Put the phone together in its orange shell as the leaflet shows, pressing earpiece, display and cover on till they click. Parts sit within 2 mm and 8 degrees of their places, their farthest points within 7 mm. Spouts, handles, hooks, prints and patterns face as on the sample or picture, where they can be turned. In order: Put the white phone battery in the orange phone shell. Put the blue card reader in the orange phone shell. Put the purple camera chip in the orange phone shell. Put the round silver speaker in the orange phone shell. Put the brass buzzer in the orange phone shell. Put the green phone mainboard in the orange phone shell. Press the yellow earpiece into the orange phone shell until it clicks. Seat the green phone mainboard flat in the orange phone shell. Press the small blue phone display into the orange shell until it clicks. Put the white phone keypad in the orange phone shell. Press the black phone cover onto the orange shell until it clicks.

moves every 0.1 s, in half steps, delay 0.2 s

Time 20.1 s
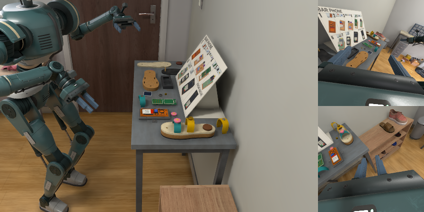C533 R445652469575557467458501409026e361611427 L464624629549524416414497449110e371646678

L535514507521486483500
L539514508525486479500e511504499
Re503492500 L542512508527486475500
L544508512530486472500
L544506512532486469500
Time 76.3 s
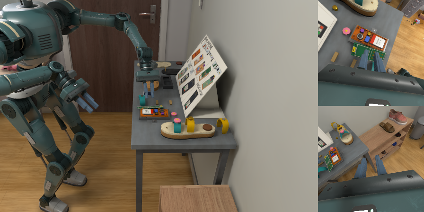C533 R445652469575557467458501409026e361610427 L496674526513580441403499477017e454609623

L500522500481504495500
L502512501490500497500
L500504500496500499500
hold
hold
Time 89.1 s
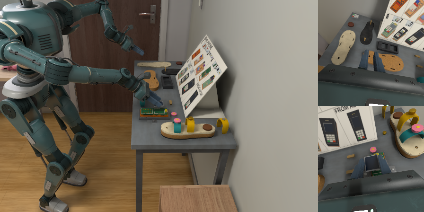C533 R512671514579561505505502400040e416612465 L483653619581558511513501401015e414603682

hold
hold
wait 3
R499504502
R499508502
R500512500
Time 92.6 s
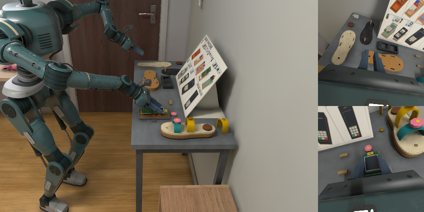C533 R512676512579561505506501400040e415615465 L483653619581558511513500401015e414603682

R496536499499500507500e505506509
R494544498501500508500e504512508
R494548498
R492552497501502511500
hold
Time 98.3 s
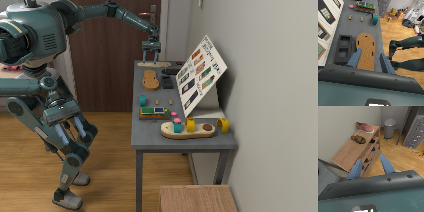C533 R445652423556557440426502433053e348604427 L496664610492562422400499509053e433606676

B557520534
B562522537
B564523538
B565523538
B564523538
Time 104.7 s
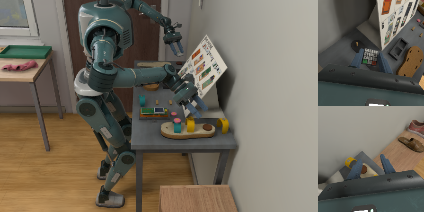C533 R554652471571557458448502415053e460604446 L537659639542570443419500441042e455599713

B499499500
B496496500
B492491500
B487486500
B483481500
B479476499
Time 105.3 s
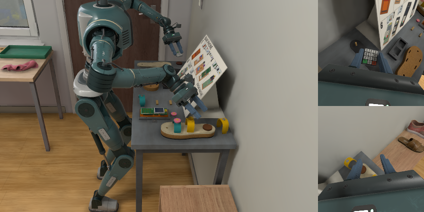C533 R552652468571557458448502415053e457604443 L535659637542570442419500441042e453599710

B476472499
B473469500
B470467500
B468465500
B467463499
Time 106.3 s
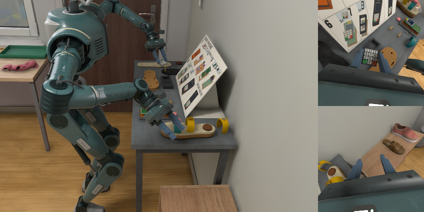C533 R526652434571557458447502415053e432604410 L510659603542570442419500441042e428599677

B471467500
B474470500
B477474499
B481478499
B484483500
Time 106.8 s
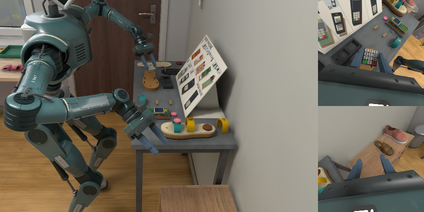C533 R510652414571557458447502415053e414604388 L494659582542570443419500441042e412599655

B489487500
B493492500
hold
hold
hold
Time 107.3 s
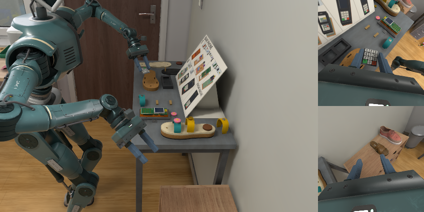C533 R504652406571557458447502415053e410604382 L488659574542570442419500441042e407599649

hold
hold
L501502493500496500500
L502504484500492500500
L506506467498484499500
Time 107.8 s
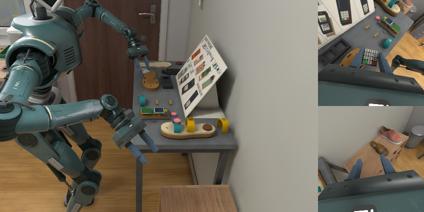C533 R504652406571557458447502415053e410604382 L488659574542570442419500441042e407599649

L510508449498478499500e540500491
L510510439498474499500e551516487
L510510436497472498500e558526482
Re498502499 L511510435498470496500e567528474
L513510429498466496500
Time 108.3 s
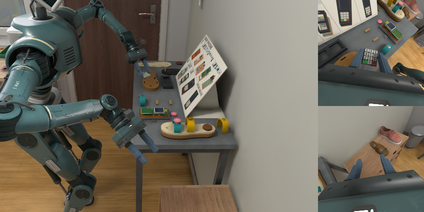C533 R504652406571557458447502415053e410604382 L490661563552569450430500428042e418601646

L515510420497462495500
L516512416497460495500
L514512414497460495500e608552409
L513512419497460495500e599550395
L512512417498462496500e590548380
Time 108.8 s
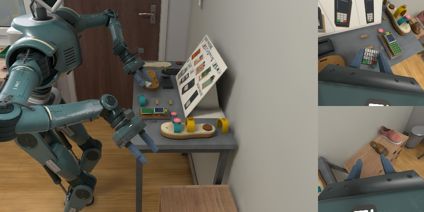C533 R504652406570557458447502415053e410604382 L493664543567566467456500410042e443613630

L512514417498462496500e576550372
L512514417499462494500e563544366
L511520419501464496500e552524363
L509524428500468497500e540502369
L507530447500476497500e527488401
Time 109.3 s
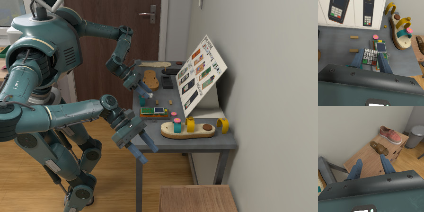C533 R504652406570557458447502415053e410604382 L497668521577563491489500401042e462624597

L503532467500486497500e514490434
L501524486500494500500e508488468
L500512497e504488488
L500504500500500500500e502492497
L500502500
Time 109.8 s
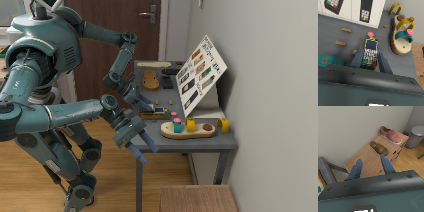C533 R504652406571557458447502415053e410604382 L498674511579561504505500400042e466622581

hold
hold
hold
L492506501e501496498
L486510502e502494494
L489514501e503490490
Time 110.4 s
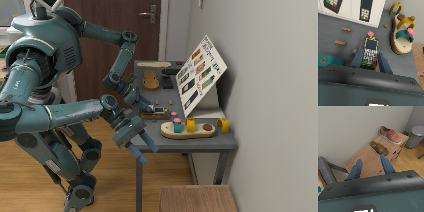C533 R504652406571557458447502415053e410604382 L497675511579561504505500400042e466621581

L496514499e503490490
L500512500e503488490
L500508500e503488492
hold
hold
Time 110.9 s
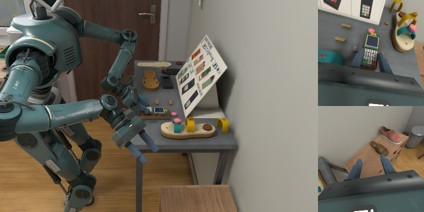C533 R504652406571557458447502415053e410604382 L496678511579561504505500400042e467619579

hold
L500504500e501496496
L500502500e503484492
Le505478491
L500502503
L500502503502500501500
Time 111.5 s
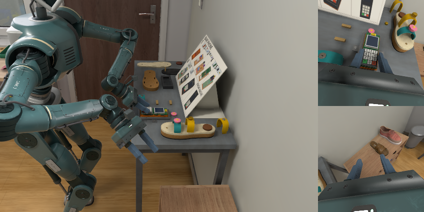C533 R504652406571557458447502415053e410604382 L496678511579561504505500400042e468615577

L502502504
L500504503
L502506501
L500506500
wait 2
L500498500
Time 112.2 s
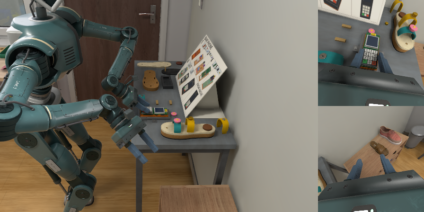C533 R504652406571557458447502415053e410604382 L496678511579561504505500400042e468615577

L500492500
L500490500
hold
hold
hold
hold
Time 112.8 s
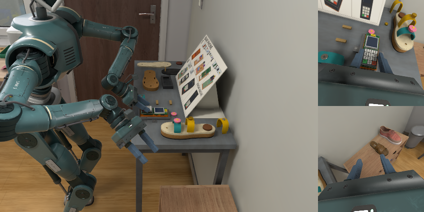C533 R504652406571557458447502415053e410604382 L496676511579561504505501400042e468614577

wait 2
L502502501
L502504501
L500508500
L500508500
L500508500
hold
L499506502
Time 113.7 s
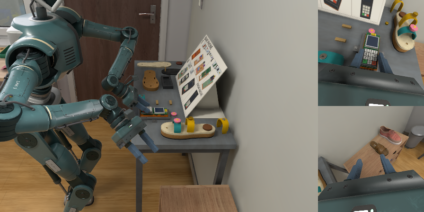C533 R504652406571557458447502415053e410604382 L496678511579561504505500400042e468615577

Le501494498
hold
hold
L500502500
hold
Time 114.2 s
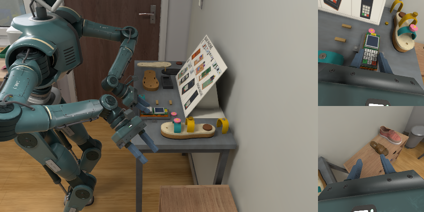C533 R504652406571557458447502415053e410604382 L496678512579561504505500400042e468614577

L502502501
hold
L504502501
hold
hold
L497504500
hold
hold
L500504500
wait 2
L500502500
hold
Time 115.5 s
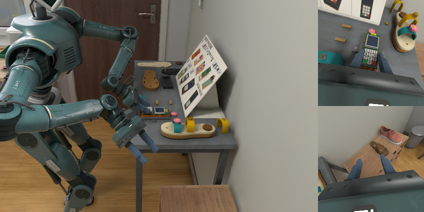C533 R504652406571557458447502415053e410604382 L496678512579561504505500400042e468614577

L497502500
hold
L496502499
L496502499
hold
L500504500
hold
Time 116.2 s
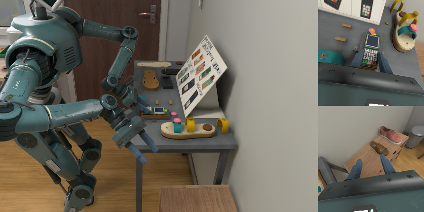C533 R504652406571557458447502415053e410604382 L496678512579561504505500400042e468614577

hold
hold
L500502500500500500512
hold
hold
hold
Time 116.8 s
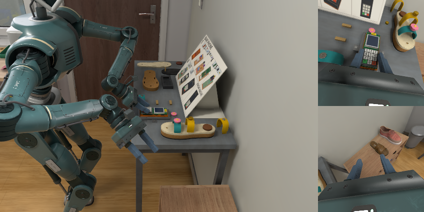C533 R504652406571557458447502415053e410604382 L496678512579561504505500400042e468614577

hold
hold
L500486500
L502470501
L502452507500496500500
L503444515500492500500e503466512
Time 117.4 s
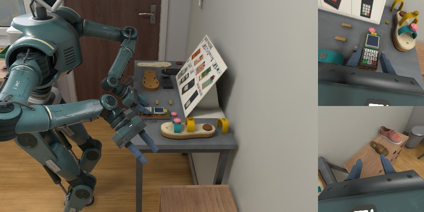C533 R504652406571557458447502415053e410604382 L496678512579562504505500400054e468614577

L510454533499482502500e504450508
L516474551500472503514e503458510
Re500498500 L519494566500464503500e500478513
L521502570499462502500e500482513
L521508573499460502500e499488514
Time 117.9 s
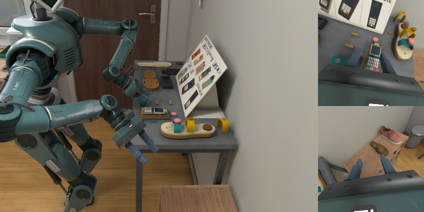C533 R504652406571557458447502415053e409604382 L498667520576562516520501402063e469604581

L521508573500460503500e498500519
L520508575500460503500e497506523
L518510573499460502500e496514525
L520508572499460502500e496510525
L520508572499462502500e495512526
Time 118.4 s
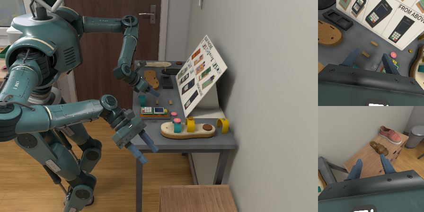C533 R504652406571557458447502415053e410604382 L504668539565564541553501415068e468604586

L520508572499462502500e495510526
L520508572499462502500
L520508572499460502500
L517508572499460502500
L518508570499462502500
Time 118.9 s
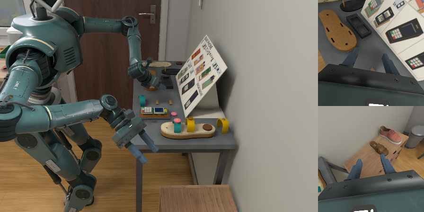C533 R504652406571557458447502415053e410604382 L509670556548565559577501436068e467606592

L520508572498462499500
L520508572498462499500
L518508570497460500500
L518508570497460500500
L519508569497462500500
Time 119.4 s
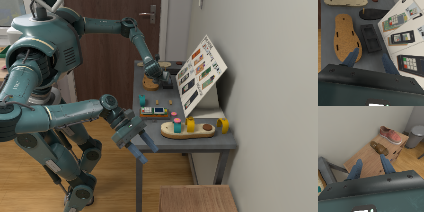C533 R504652406571557458447502415053e409604382 L514673577522566572596500471068e465609597

L518508568499464502500
L517512562500466500500
L513518548498474499500
L509522530498482499500
L503518515
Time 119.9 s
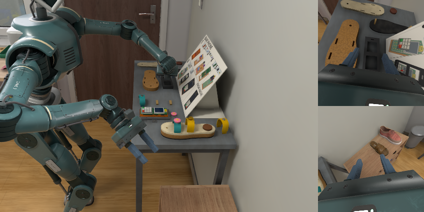C533 R504652406571557458447502415053e409604382 L519676594496567574600501505068e465613597

L502512504
hold
hold
hold
hold
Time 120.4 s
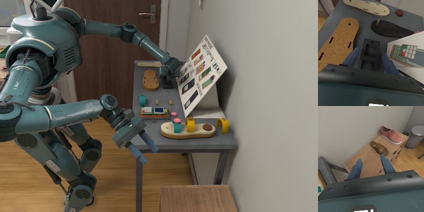C533 R504652406571557458447502415053e409604382 L520679597493568573600500510068e465615596

hold
L500504500
L497512500
L497520500
L500524500500500500496
L500520500
L500512500500500500496
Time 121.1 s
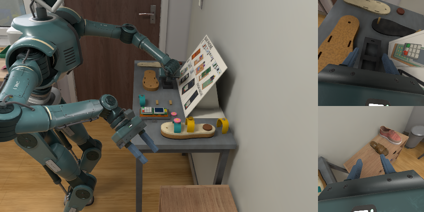C533 R504652406571557458447502415053e410604382 L519682597493568573600500510064e464617595

hold
L500502500500500500496
hold
L500500500500500500496
hold
